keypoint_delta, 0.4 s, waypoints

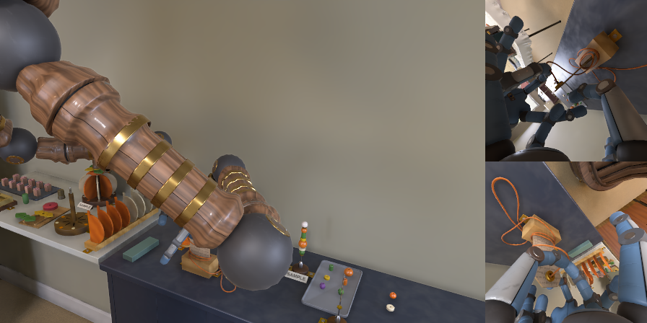R -134 597 993, -40 85 34, -80 -50 33, 0, tips 0 -6 164, 115 0 177, 0 8 165, -115 0 177. L -105 573 1064, 54 62 -56, -57 76 29, 18, tips 0 19 163, 146 0 157, 0 -19 163, -146 0 158. Base. Camera 746, 1 35 94, 100 -3 0

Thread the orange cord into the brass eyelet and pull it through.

R506499509501499504502499504t500519482i501500499m500472474r499500501 L509510489502497499497504502t500500500i500500500m500500500r500500499 B500500500
